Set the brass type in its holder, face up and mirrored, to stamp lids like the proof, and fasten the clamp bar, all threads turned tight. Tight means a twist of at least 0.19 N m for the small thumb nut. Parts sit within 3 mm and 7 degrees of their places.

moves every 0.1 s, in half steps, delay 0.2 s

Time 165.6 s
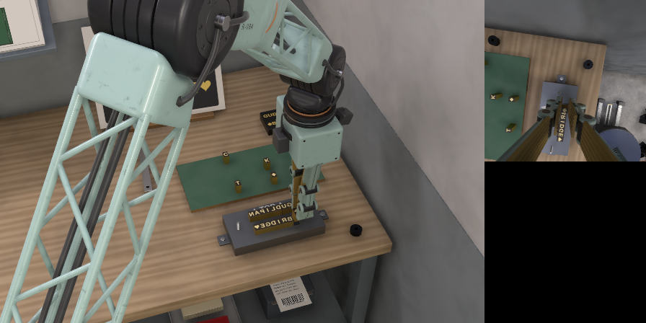C545 R531755473500600500530500405015e486593396

R501508497
R499506498
R499508498
R500506500
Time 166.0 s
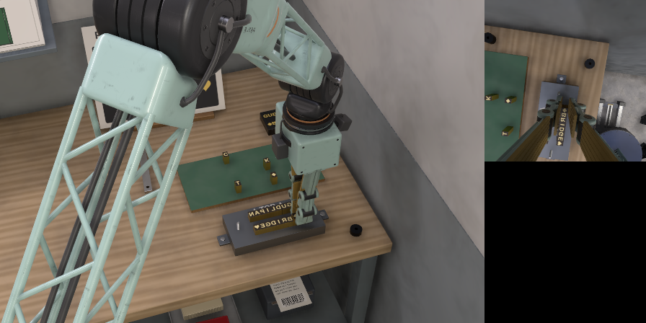C545 R531758473500600500530500405015e487595397

hold
hold
R500502500500500500510
R500502500500500500506
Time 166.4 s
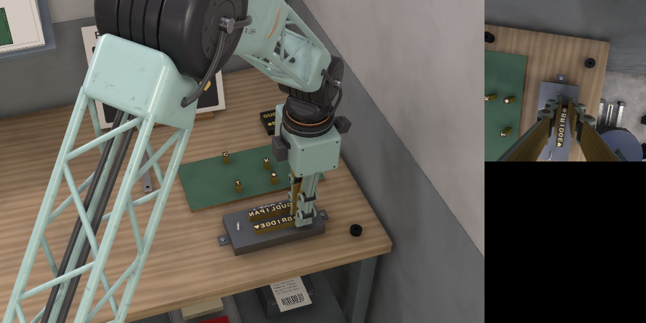C545 R531759473500600500530500405015e487595397

hold
hold
hold
R500488500
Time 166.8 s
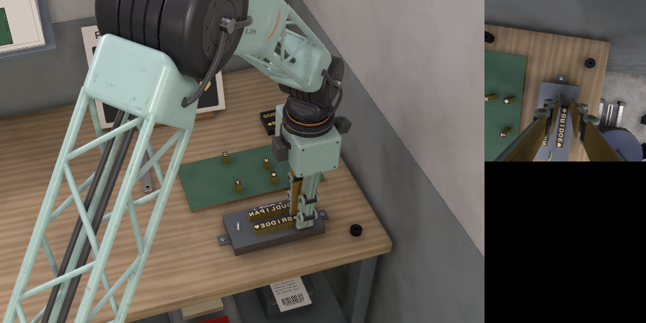C545 R531759473500600500530500405024e487595397

R497474499500502500506
R471470510500518500500
R437476524500536500500
R412488534500550500500
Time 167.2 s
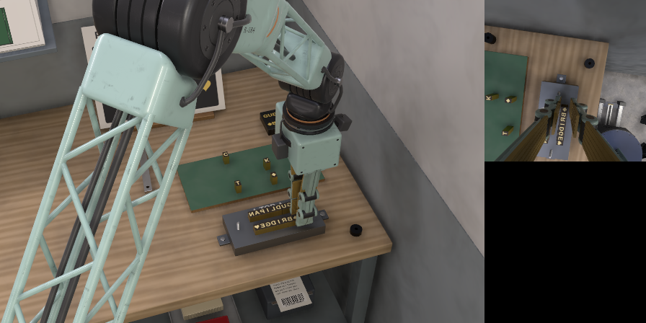C545 R530756473500600500530500405021e486594396

R403494535500556500500
R400500537500558500500
R398500539501560502500
R398500539501560502500
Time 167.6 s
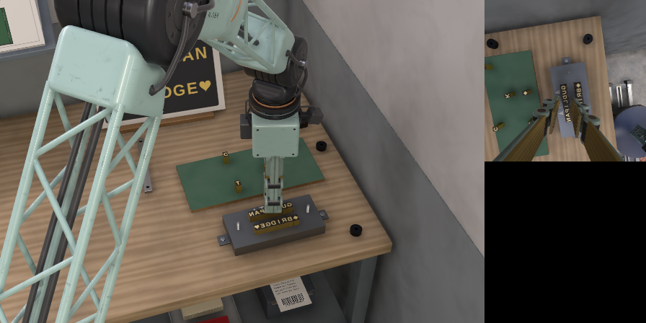C545 R514753479501600500496500400027e476591398

R400500537499558503500
R400500537501558504500
R400500537502560503500
R400498537502560503500
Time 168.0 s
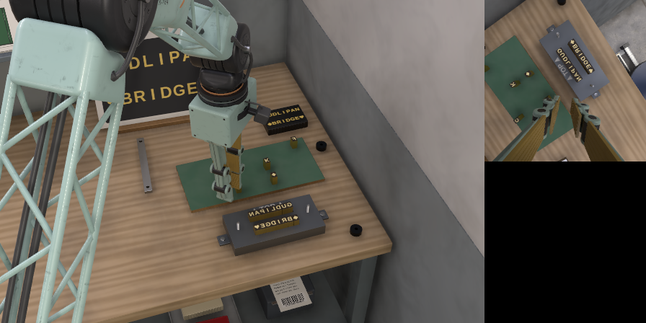C545 R492753487502600500453500412027e464591403

R398500539501558502500
R400502537501558502500
R400504537502558503500
R415514532502550503500
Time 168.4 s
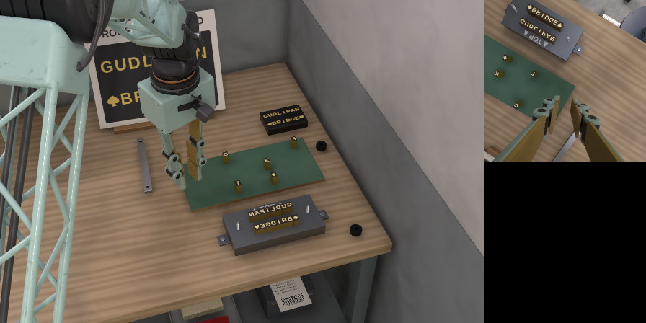C545 R470753496502600500419501441027e452592407

R437530524501538504500
R463538516501522504500
R485536506502510503500
R497524499
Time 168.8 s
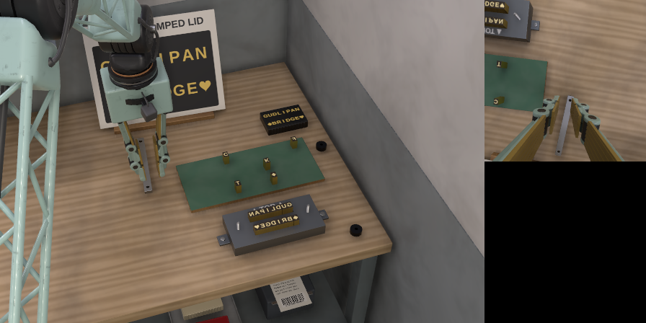C545 R452756502502600499403501474027e442596413

hold
hold
hold
R500500500
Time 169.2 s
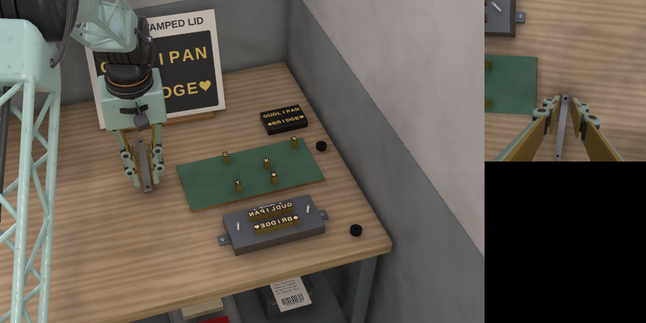C545 R449761503501600500402501479027e442599415

hold
hold
R500506500
R500516500
R500522500
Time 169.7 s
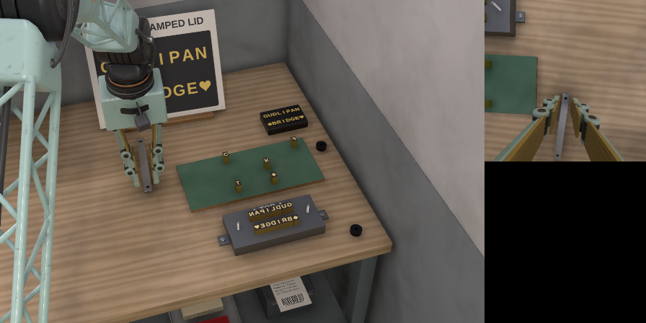C545 R450761503500600500402500479027e442598415

R502522499
R502514499
R500506500500500500473
hold
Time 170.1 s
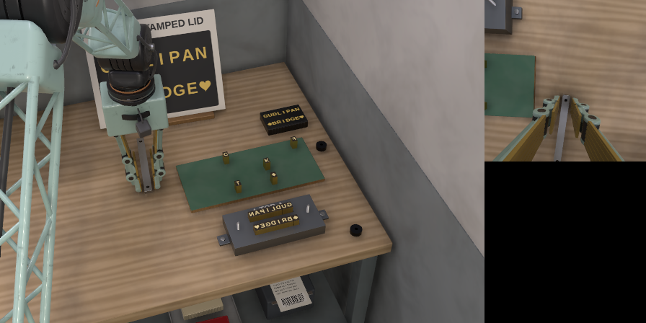C545 R450765503500600500402500479027e442600417

hold
hold
hold
R500492500
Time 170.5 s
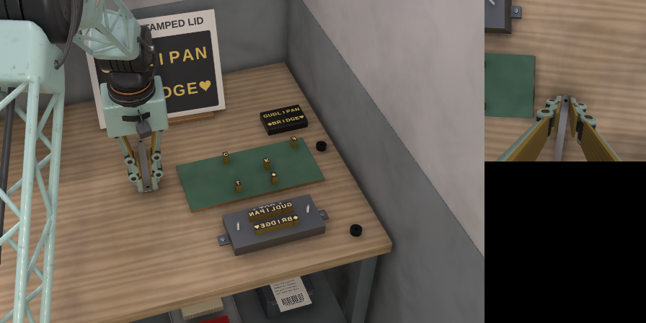C545 R450766503500600500402500479016e442601417

R500482500
R502462499
R506442498500496500500
R532440490500482500500
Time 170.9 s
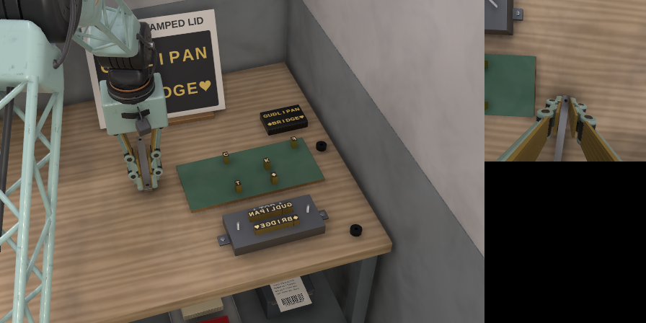C545 R450763503500600500402500479016e442600417

R564452483501464502500
R590474475501450502500
R599488471500446500500
R602498471499444498500
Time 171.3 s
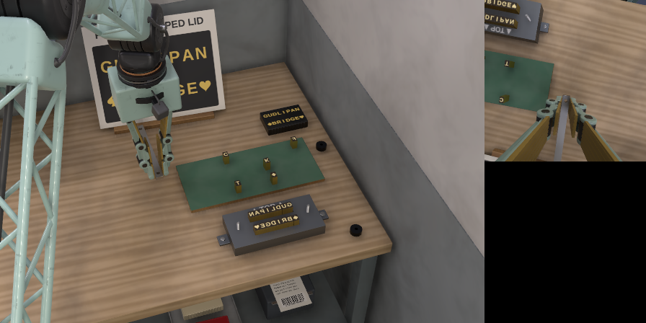C545 R459752500500600500408500460016e445594410

R601500470501442497500
R602498469501442497500
R602498469501442497500
R602498471499442496500
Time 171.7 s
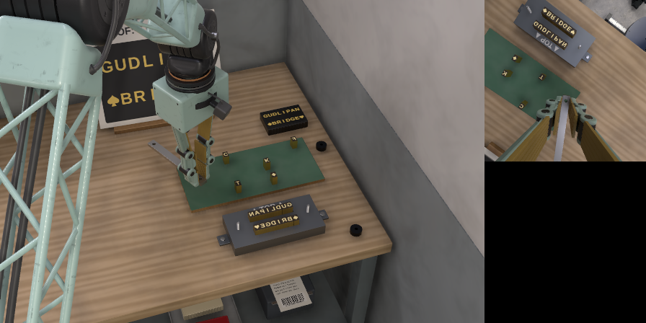C545 R481752494499600500434499425016e457592406

R602498471501442497500
R602498471501442497500
R602498471501442497500
R599498471501444497500
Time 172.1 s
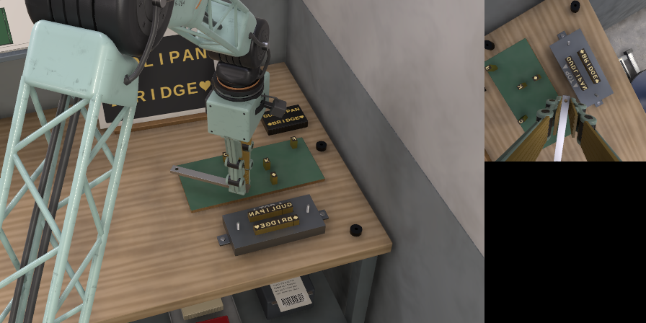C545 R503751487499600500472500404016e469592402

R594498471501446497500
R581500476501454497500
R564502480501464497500
R544504487498476497500
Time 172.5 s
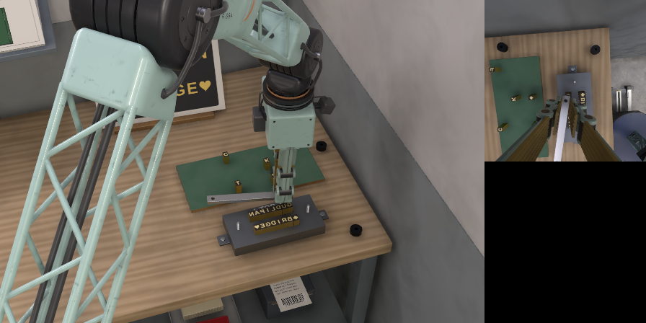C545 R524751481499600501514501401016e481593398

R526506492499486498500
R511506498499492498500
hold
hold
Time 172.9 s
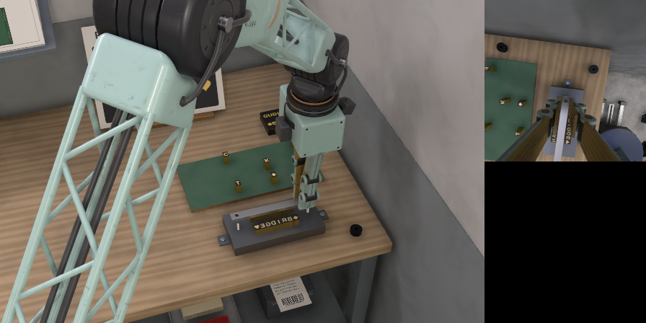C545 R532752478500600500530500405016e486595397

hold
hold
R500500500
R500502500
R500504500
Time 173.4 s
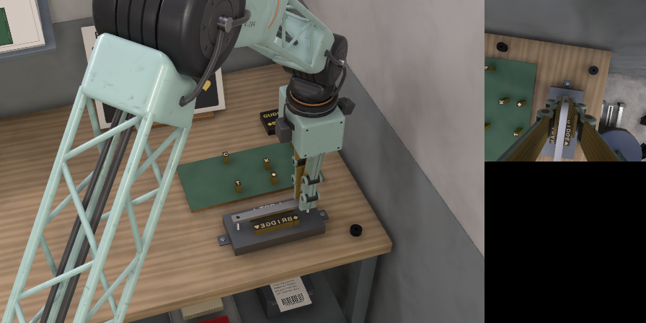C545 R532752478500600500530500405016e486595398

R499506498
R499508498
R500510500
R500512500
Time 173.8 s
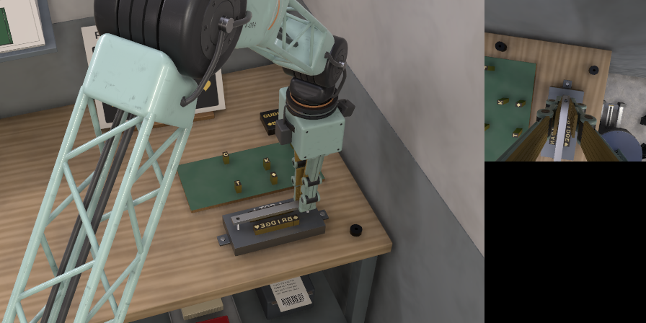C545 R532754478500600500530500405016e486595398

R500514500
R500514500
R500514500
R500512500
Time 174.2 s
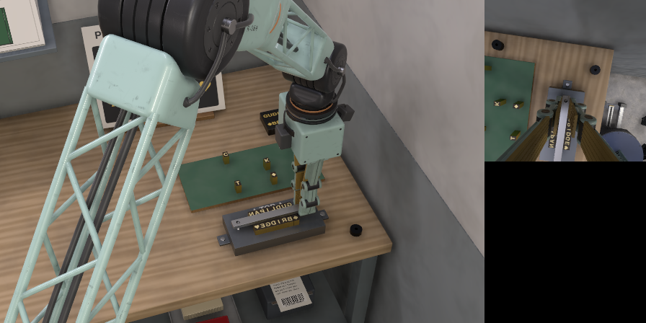C545 R532757478500600500530500405016e487597399

R500512500
hold
hold
hold
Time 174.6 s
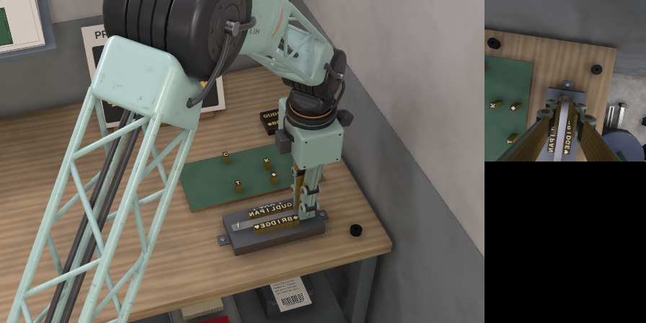C545 R532760478500600500530500405016e488598400

R500500500500500500510
R500500500500500500507
hold
hold
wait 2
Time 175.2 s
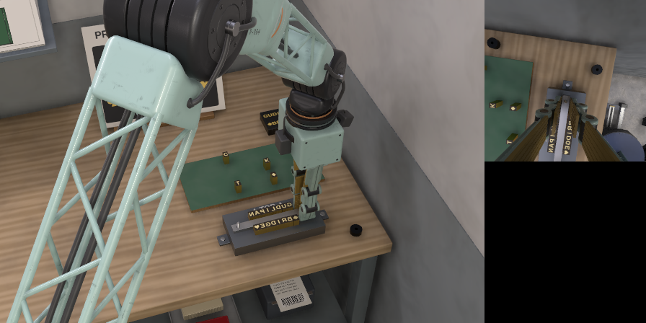C545 R532760478500600500530500405024e488598400

R500492500
R502480499
R518470495502486499512
R547468484503460498500
R568476475505440497500
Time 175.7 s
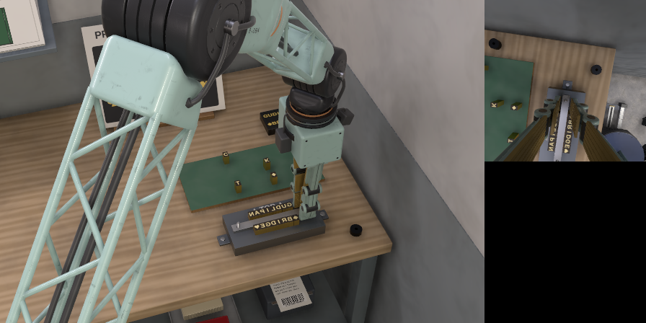C545 R532758478500600500530500405024e487597400

R574490473505434497500
R574500473505434494500
R571512476504440492500
R557520478504448492500
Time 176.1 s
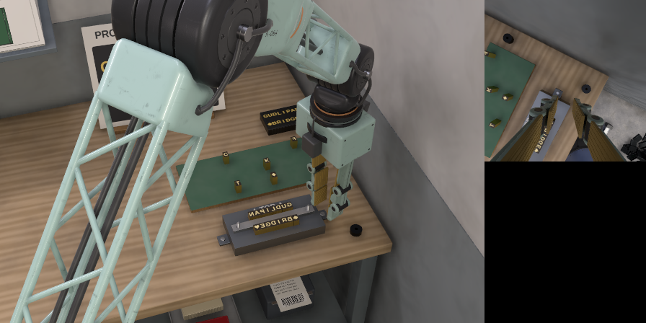C545 R545752474501600504564502423036e493595393

R537528487503466493500
R517528493499484496500
R506518501
hold
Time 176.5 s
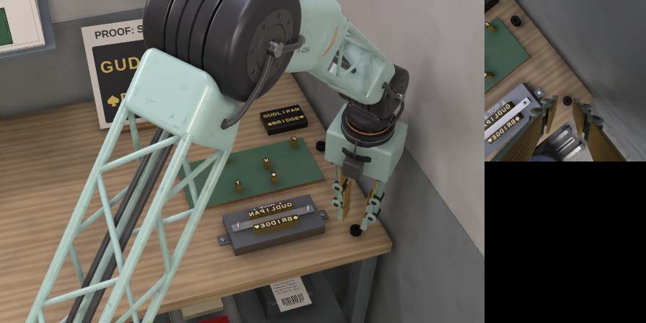C545 R557756469503600508588501452036e500597391

R499496498
hold
hold
hold
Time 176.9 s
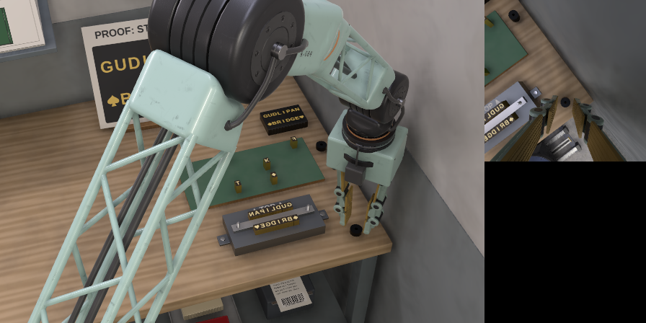C545 R558759469504600507589500454036e500598392

R500512500
R500522500
R501528502
R500524500502500499464
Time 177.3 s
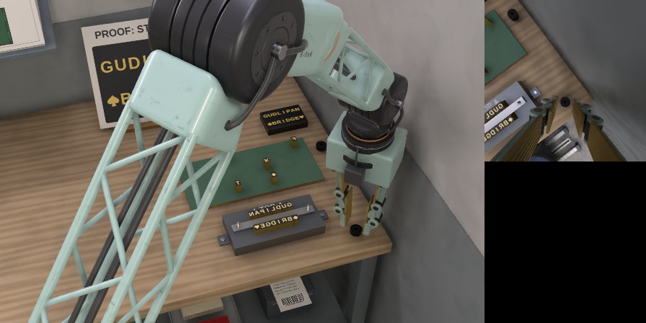C545 R558760469504600507589500454036e500598392

R500516500
hold
hold
hold
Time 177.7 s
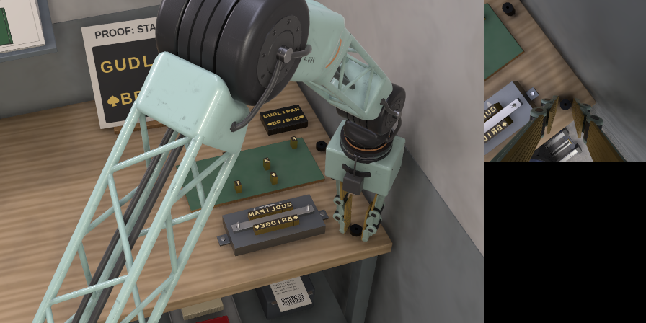C545 R558764469504600508589500454028e502600394

hold
R500498500
R500486500
R500470500500496500500
R489448502498480501500
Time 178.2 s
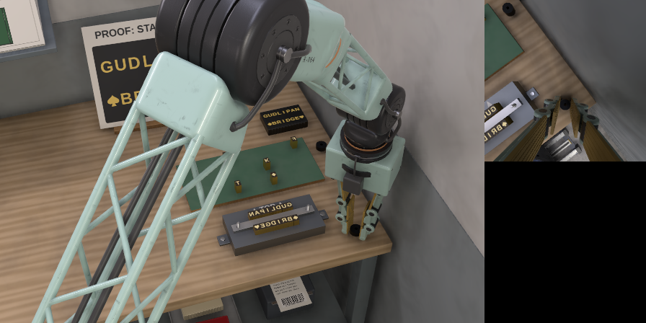C545 R558764469504600508589500454023e502600393

R478436508497462502500
R469448514496442501500
R464476518496426501500
R459494518497420502500
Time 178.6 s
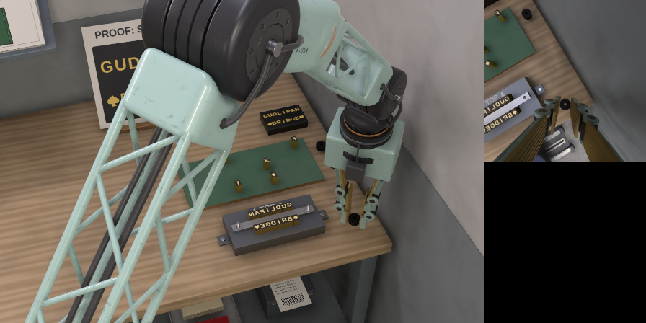C545 R556754470503600508595500468023e498595390

R458496517498420501500
R458498517499420503500
R458498517499420503500
R459500518502420503500
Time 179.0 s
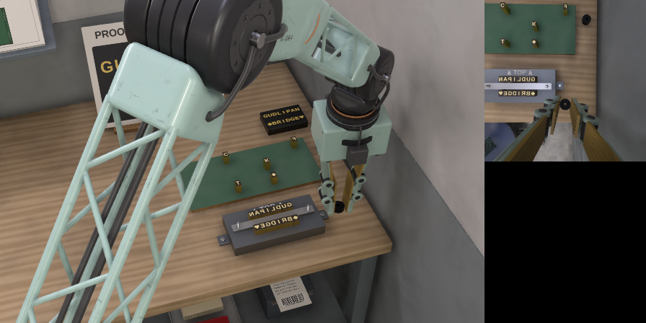C545 R549751473500600506598499517023e494595392

R461500517502422503500
R466504514502432503500
R475506510502452503500
R485508506502474503500
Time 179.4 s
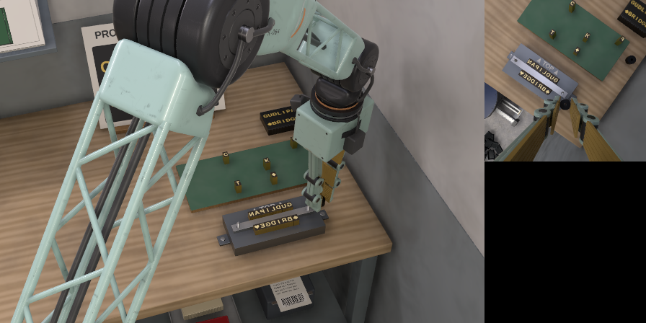C545 R540750477496600505571500570023e492595394

R494504502501490502500
hold
hold
hold
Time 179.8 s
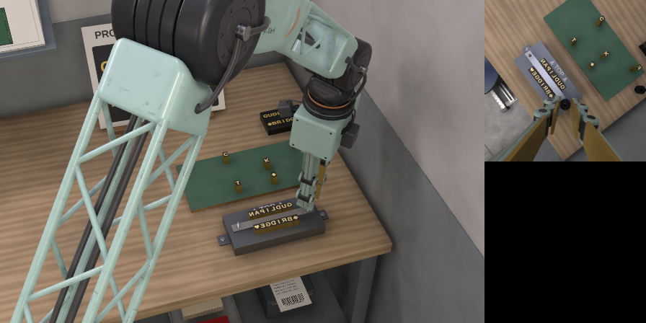C545 R535752479493600504546500589023e491596396

hold
R500504500
R498510501
R498510501
R498508501
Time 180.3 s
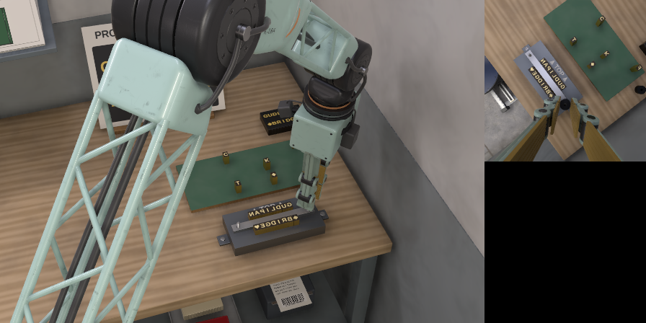C545 R535752479493600504546500589023e491596396

R500508500
R500510500
R500510500
R500508500
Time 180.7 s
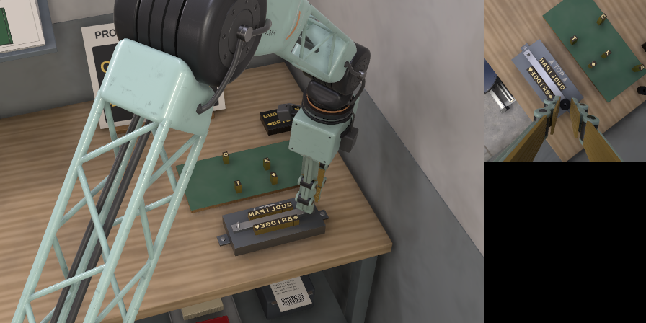C545 R535754479493600504546500589023e491597397

R500500500
hold
hold
hold
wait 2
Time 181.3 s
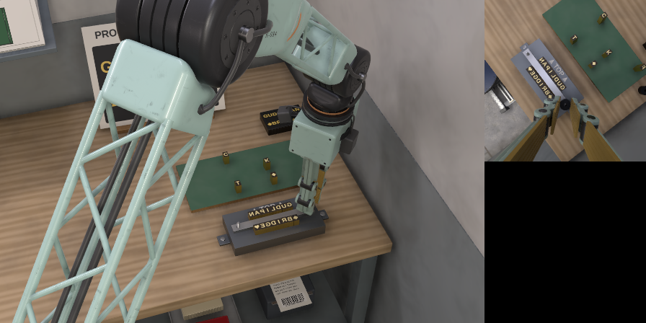C545 R535755479493600504546500589023e492597397

R500500500500500500510
R500500500500500500508
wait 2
R500500500500498500500
R500500500502484499500
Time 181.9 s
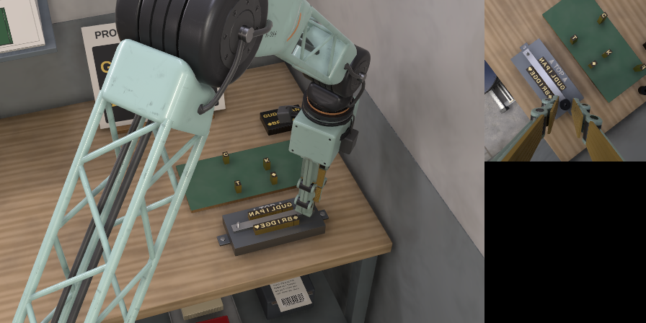C545 R535755479493600504546500589032e492597397

R498502501502466499500
R498502501502444496500
R498504501503426493500
R498502501502416492500
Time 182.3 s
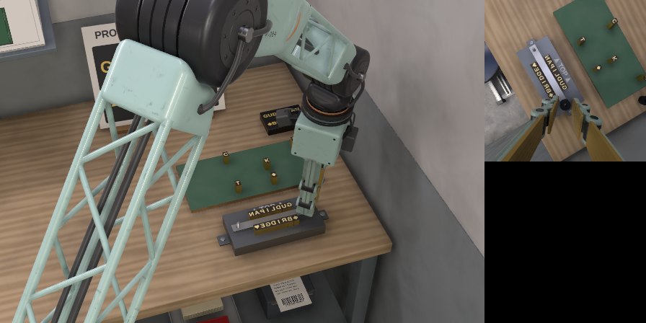C545 R535755479493600504529499596032e492597397

R500502500502414492500
R500500500500414493500
R500498500499416496500
R499500503499430496500
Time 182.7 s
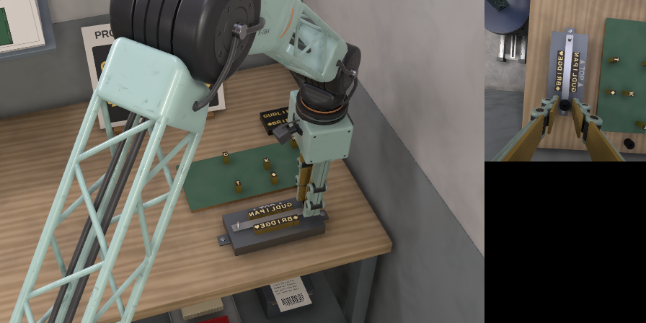C545 R534756479497600502467497594032e490598398

R500502500499446496468
R500500500501470497500
R502500499500490500500
hold
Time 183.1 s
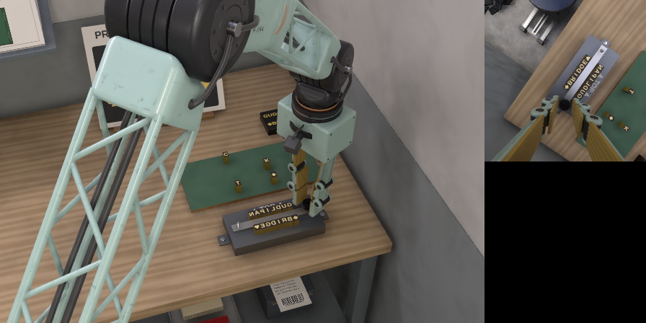C545 R534756479499600500427499568032e489597399

hold
hold
R498500501500502500500
R498500501500520500500
R500500500500544500500
